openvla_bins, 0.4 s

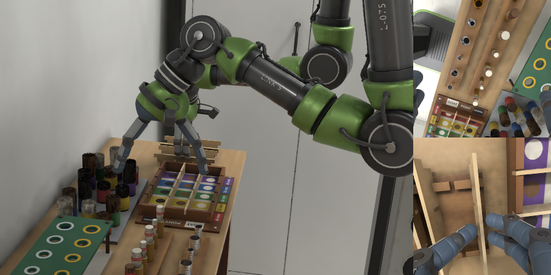R -58 38 1670, -6 96 27, -14 26 -95, 10, tips 0 -14 145, 12 13 146, -12 13 146. L -80 48 1135, -5 93 35, -99 0 -14, 126, tips 0 75 145, 12 -74 147, -12 -74 147. Base. Camera 675, 5 -93 -36

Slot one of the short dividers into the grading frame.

129 129 128 128 128 128 19 128 128 128 128 128 128 128 128 128 128 128 128 128 128 128 255 128 128 128 128 128 128 128 128 128 128 128 128
